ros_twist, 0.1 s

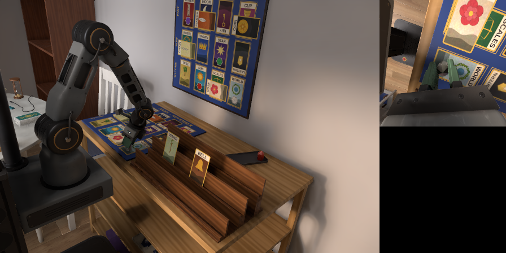R 353 88 45, -20 35 -91, 87 49 0, 24. Base. Camera -162 -832 635, 62 65 -44, 75 -66 6

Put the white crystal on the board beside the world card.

twist: {linear: {x: 0.000, y: 0.000, z: 0.000}, angular: {x: 0.00, y: 0.00, z: 0.00}}
gripper: {position: 0.042}
cmd_vel: {linear: {x: 0.000, y: 0.000}, angular: {z: 0.00}}
